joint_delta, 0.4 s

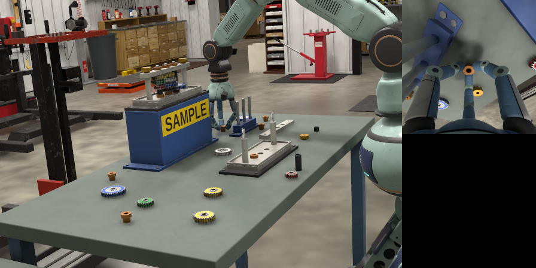R joints 33 44 83 7 46 -19, 472 -316 22, 1 0 -100, 95 -30 1, 17, tips 0 -17 146, 15 8 146, -14 8 146. Torso joints 272. Base. Camera 314 1521 438, 12 -96 -23, -99 -11 -8

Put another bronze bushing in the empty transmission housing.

R501490500499510501484t500509496i489494494m510495495 B500500500
